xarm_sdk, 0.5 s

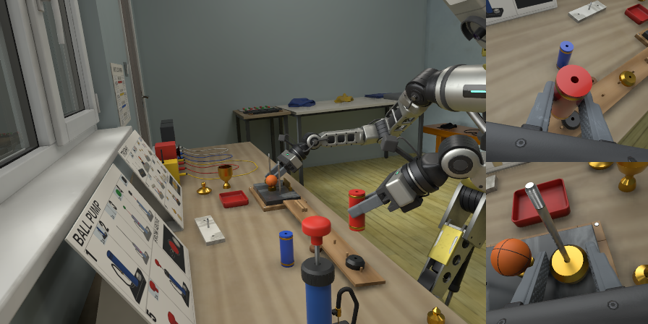R 417 -578 57, 80 -16 -58, -20 -98 -1, 44. L 526 32 169, 45 -69 -58, -84 -54 0, 29. Base. Camera 994 579 463, -37 -90 -25, -91 40 -8
right.set_servo_cartesian([416.5, -578.5, 57.0, -179.4, -54.3, -12.1])
right.set_gripper_position(343)
left.set_servo_cartesian([526.1, 32.5, 168.7, -179.8, -54.8, -57.2])
left.set_gripper_position(221)
base.move(0.0, 0.0, 0.0)

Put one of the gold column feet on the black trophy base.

right.set_servo_cartesian([415.8, -577.9, 47.0, -179.3, -54.2, -12.2])
right.set_gripper_position(459)
left.set_servo_cartesian([526.1, 32.6, 168.8, -179.8, -54.8, -57.2])
left.set_gripper_position(146)
